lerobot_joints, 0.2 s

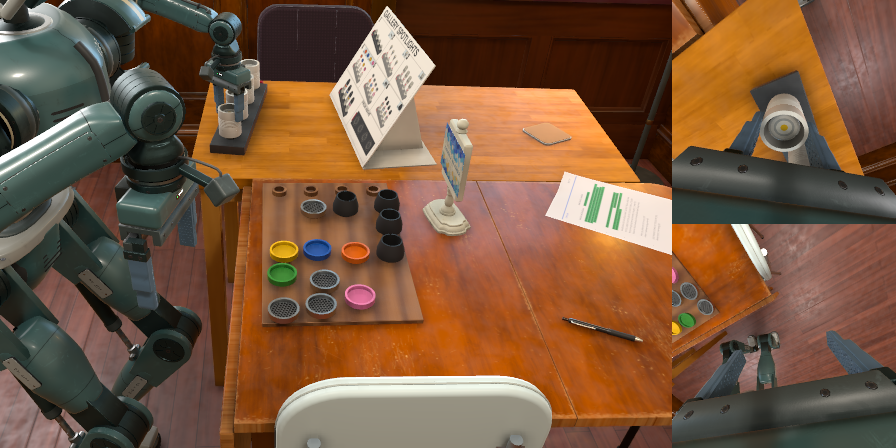R joints 109 67 -82 106 -75 111 -137, 399 -331 319, 1 0 -100, 0 -100 0, 110. L joints 82 125 -100 124 84 -73 -118, 177 519 87, 0 1 -100, -89 46 0, 54. Torso joints 338. Base. Camera 693 -911 838, -13 80 -58, 98 20 5
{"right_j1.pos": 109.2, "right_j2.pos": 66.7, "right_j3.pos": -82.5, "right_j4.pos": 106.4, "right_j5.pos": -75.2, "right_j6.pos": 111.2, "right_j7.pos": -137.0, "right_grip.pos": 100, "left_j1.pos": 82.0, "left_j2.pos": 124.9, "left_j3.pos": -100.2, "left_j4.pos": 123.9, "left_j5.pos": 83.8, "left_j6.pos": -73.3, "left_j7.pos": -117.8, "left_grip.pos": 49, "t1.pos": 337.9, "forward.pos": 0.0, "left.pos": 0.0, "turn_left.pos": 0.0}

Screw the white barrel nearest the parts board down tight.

{"right_j1.pos": 109.2, "right_j2.pos": 66.5, "right_j3.pos": -82.5, "right_j4.pos": 106.3, "right_j5.pos": -75.2, "right_j6.pos": 111.2, "right_j7.pos": -137.0, "right_grip.pos": 100, "left_j1.pos": 82.0, "left_j2.pos": 124.4, "left_j3.pos": -100.5, "left_j4.pos": 123.5, "left_j5.pos": 84.2, "left_j6.pos": -73.1, "left_j7.pos": -118.9, "left_grip.pos": 40, "t1.pos": 337.6, "forward.pos": 0.0, "left.pos": 0.0, "turn_left.pos": 0.0}
